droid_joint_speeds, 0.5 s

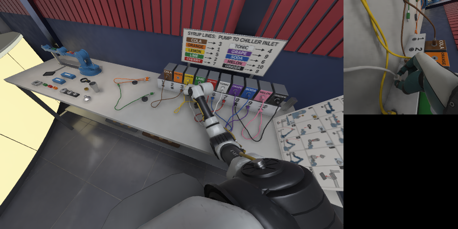R joints 28 27 81 30 -57 -59, 618 -448 39, 39 -48 -79, 76 65 -1, 3, tips 14 34 124, 17 58 126, 6 46 62, -10 44 55, -22 42 51. Torso joints 353. Base. Head -25 48. Camera 79 -38 600, 58 -28 -76, -42 -91 1

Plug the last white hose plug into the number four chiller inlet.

[0.07, 0.00, -0.11, 0.03, 0.02, -0.06, 0.99, 0.000, 0.000, 0.000, 0.000, 0.000, 0.000, 0.000, 0.000, 0.000, 0.000, 0.000, 0.000, 0.000, 0.000, 0.000, 0.000, 0.000, 0.000, 0.000, 0.00, 0.00]
